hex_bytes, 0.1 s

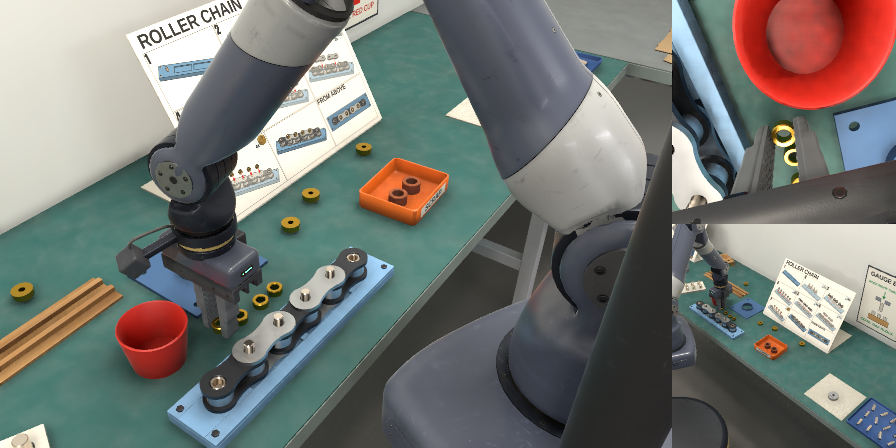R -140 566 551, 1 100 -1, -81 2 58, 20. Base. Camera 593, 0 61 80, 100 0 0

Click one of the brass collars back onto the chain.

8187BC746800800800E84800800800
